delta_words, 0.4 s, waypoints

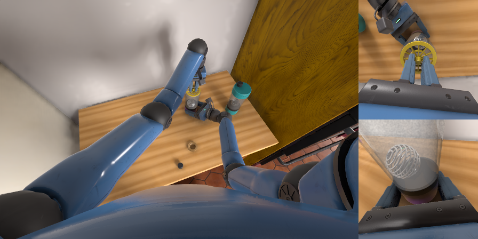R 73 775 528, -74 36 57, 61 0 79, 74. L 72 603 529, 0 100 -1, -100 0 -7, 17. Base. Camera 795, 0 87 50, 100 0 0

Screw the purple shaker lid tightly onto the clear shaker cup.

R down 1 tipaway 0 close 9 L up 1 tipaway 0 open 9
